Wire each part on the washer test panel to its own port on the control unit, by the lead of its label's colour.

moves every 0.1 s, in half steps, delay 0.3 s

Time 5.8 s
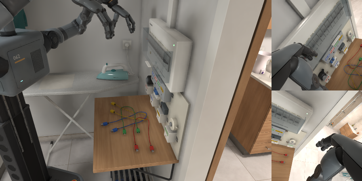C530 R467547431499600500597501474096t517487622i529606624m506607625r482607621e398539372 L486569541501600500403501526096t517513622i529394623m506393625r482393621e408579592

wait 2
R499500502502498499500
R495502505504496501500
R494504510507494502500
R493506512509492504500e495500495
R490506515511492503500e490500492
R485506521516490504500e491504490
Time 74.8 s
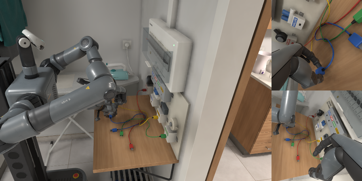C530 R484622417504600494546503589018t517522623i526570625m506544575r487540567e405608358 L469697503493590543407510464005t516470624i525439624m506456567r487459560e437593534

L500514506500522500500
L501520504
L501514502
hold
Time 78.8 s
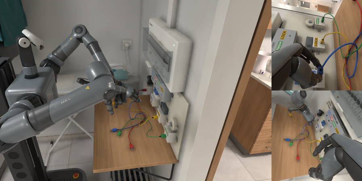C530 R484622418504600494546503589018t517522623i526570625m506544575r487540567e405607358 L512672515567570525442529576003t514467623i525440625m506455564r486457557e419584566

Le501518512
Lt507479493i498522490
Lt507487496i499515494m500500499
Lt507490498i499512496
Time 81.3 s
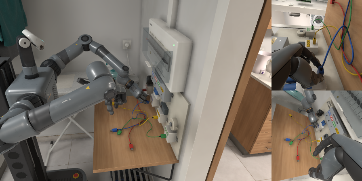C530 R484622417504600494546503589018t517522623i526570625m506544575r487540567e405608358 L526679522575566507474520594005t517469623i525440625m506455564r486457557e421603580

L508498500
L508500500
L509500502
L509500504
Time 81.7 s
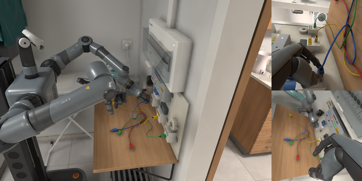C530 R484622418504600494546503589018t517522623i526570625m506544575r487540567e405608358 L527679523575565507471523593005t517469623i525440625m506455564r486457557e421605581

L512500505t503486496i499514494
Lt503483495i499517493
L509502504t503481494i499519492
Lt503478492i498521491
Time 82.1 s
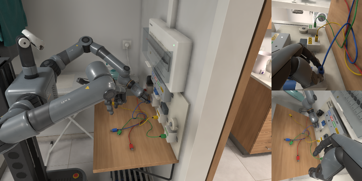C530 R484622417504600494546503589018t517522623i526570625m506544575r487540567e405608358 L529679523575565507472523593005t517469623i525440625m506455564r486457557e422605580

Lt504476491i498523489
Lt504475490i498524488
L514502505
L521504507
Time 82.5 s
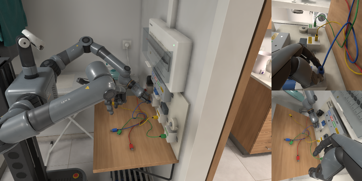C530 R484622417504600494546503589018t517522623i526570625m506544575r487540567e405608358 L529679523575566507471523593004t517469623i525441625m506455564r486457557e423606580

L524504510
L528506511
L528506513
L524506510t503476491
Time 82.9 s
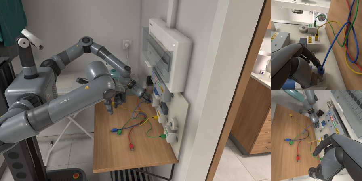C530 R483622417504600494546503589018t517522623i526570625m506544575r487540567e405608358 L530679523575566507472523593004t516469623i525441624m506455564r486457557e423606579

hold
L518504512
L510500508
L502498501
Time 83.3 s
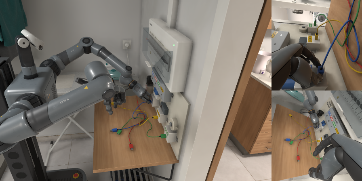C530 R483622417504600494546503589018t517522623i526570625m506544575r487540567e405608358 L531679523575566506472523593004t516468623i525441624m506455564r486457557e424606579

L502496501
L502496501
hold
hold
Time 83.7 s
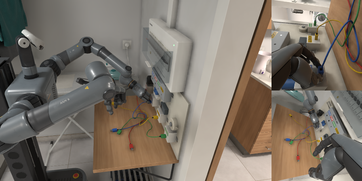C530 R484622417504600494546503589018t517522623i526570625m506544575r487540567e405608358 L531679523575566507471523593004t515468623i525441624m506455564r486457557e424606579

Lt503481494i498518492
Lt501494498i499506498
Lt500501500i500499500
Lt500501500i500499500
Lt500502500i500499500
Lt500502500i500499500
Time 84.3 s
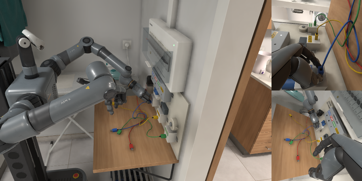C530 R484622417504600494546503589018t517522623i526570625m506544575r487540567e405608358 L531679523575566507471523593004t515469623i525440624m506455564r486457557e424606579

Lt500506500i500494500m500500502r500501502
Lt501506501i501491500m500501505r500501505
Lm500502507r500501505
L500500500i500496500m500501507r500501506
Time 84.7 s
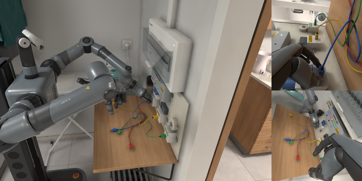C530 R484622417504600494546503589018t517522623i526570625m506544575r487540567e405608358 L531678523575565507471523593008t515471623i525438625m506455564r486457557e424606579

Lm500500506r500501505
Lr500501504
R503504503499500498500 L496498501m500500503
R515528517500494485500 L483486498r500500501
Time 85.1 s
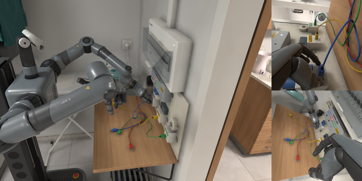C530 R484622417504600494546503589018t517522623i526570625m506544575r487540567e405608358 L531678523575565507471523593017t516477624i526429625m506457570r487459562e424606579

R528554534501488473500 L467470494500498500500m500500501r500500501
R534566540504484468500 L453454496499484502500e464452506
R536570540503484466500 L443446505499470504500e452444507
R536572540503484464500 L435452520500464506500e444452513
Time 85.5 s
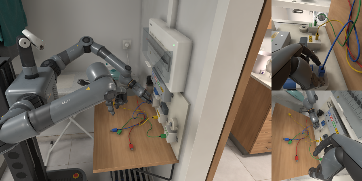C530 R486625419509599494544502590018t517522623i526570625m506544575r487540567e404608358 L530677523575565507471523593018t516477624i526429625m506457575r487460566e423605579

R536570542503484464500 L430460532498464507500
R537570544503484464500 L428464539498464507500
R537572544503484464500 L429466542498462507500
R536572542503484464500 L431466542500462506500
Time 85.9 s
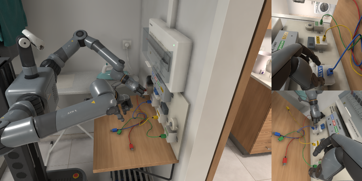C530 R495640428533594498533491594018t517522623i526570625m506544575r487540567e403610357 L518667525571567520454523586018t516477624i526429625m506457575r487460567e413595582

R536570542503484464500 L434466539500464506500
R526554532502488470500 L449472533498472507500
R513536525500492479500 L466480526497480505500
R508528523502494483500 L473484524499484504500
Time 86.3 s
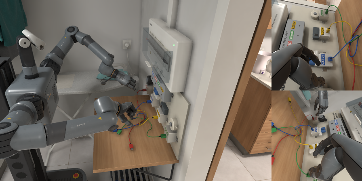C530 R504655438556582505517482597018t517522623i526570625m506544575r487540567e407611357 L502660534560571537432522570018t516477624i526429625m506457575r487460567e398590587

R508526521502494483500 L475484521499484504500
R503526520501502487500 L473480524493482506500
R500520521500516494500 L467472532486480508500
R495512526499526496500 L463470539482478511500
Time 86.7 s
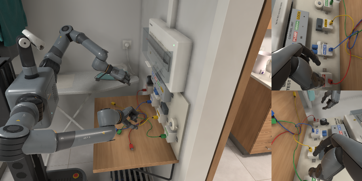C530 R508664444569571511507479598018t517522623i526570625m506544575r487540567e412614358 L492655541551574545420520557018t516477624i526429625m506457575r487460567e389591590

R489506528499532498500 L459468549480476512500
R487510527500536500500 L458464551478476512500
R484510525500538500500e544490523 L458462551477476515500
R483508528500540500500e556492530 L460462550477474515500
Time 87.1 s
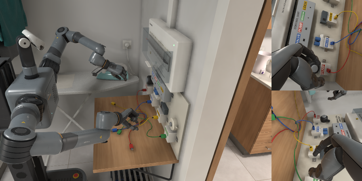C530 R509669448574567504515478596018t517522623i526570625m506544575r487540567e416615359 L485650547540580544412520543018t516477624i526429625m506457575r487460567e380595595

R483506528500540500500e562496537 L461462554477474515500
R481508528501538502500 L462464556479474514500
R481506530500538500500 L462462556479474514500
R481506530500538500500 L460462557477472515500
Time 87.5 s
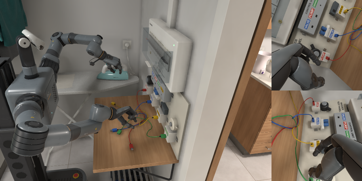C530 R505671453572568483542478588018t517522623i526570625m506544575r487540567e426613364 L475642558524591535404517522018t516477624i526429625m506457575r487460567e369605599

R481506530500538500500 L460462557477472515500
R483506528500538500500 L461462554479474514500
R483506530500538500500e561502579 L464466551481476514500
R483506528500538500500e554504585 L470472543484478511500
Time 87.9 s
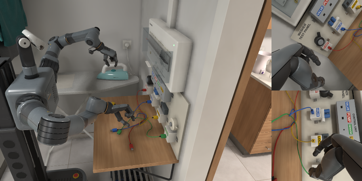C530 R501673459563568463565479573018t517522623i526570625m506544575r487540567e440614375 L465634569508597521400508501018t516477624i526429625m506457575r487460567e362613601

R483506528500538500500e546508585 L482482526491488507500
R485508527501538502500
R485508527501538502500e532514578
R483508528500538500500e523494585
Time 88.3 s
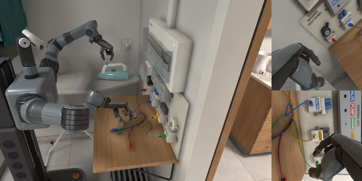C530 R496675465550569447583479551018t517522623i526570625m506544575r487540567e453615392 L456627580497600506401498483018t516477624i526429625m506457575r487460567e359616601

R483506528500538500500e514476587
R482506526500538500500e506474583
R484508525501538502500e499472581
R487512520501538502500e493472581
